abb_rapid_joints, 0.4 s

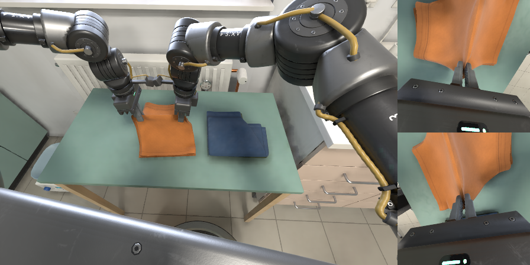R joints 104 -20 -114 65 -59 26 -99, 507 155 95, -3 15 -99, 98 19 0, 8. L joints 111 46 -119 115 -65 9 77, 481 301 95, 2 -12 -99, -98 -18 0, 7. Torso joints 576. Base. Camera 122 14 562, 57 11 -81, 19 -98 0
T_ROB_R: MoveAbsJ [104.3,-20.4,-114.0,65.1,-58.9,25.7,-99.3], vmax, fine, tool0;
T_ROB_R: g_MoveTo 7.5;
T_ROB_L: MoveAbsJ [110.6,46.5,-118.8,114.9,-64.9,8.7,77.4], vmax, fine, tool0;
T_ROB_L: g_MoveTo 7.1;
Set_torso [576.4];
Set_base [0.0,0.0,0.0];

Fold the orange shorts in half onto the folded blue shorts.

T_ROB_R: MoveAbsJ [108.0,-19.8,-112.3,65.6,-60.7,28.6,-99.3], vmax, fine, tool0;
T_ROB_R: g_MoveTo 6.3;
T_ROB_L: MoveAbsJ [115.1,46.1,-118.5,115.5,-66.9,12.9,78.5], vmax, fine, tool0;
T_ROB_L: g_MoveTo 5.7;
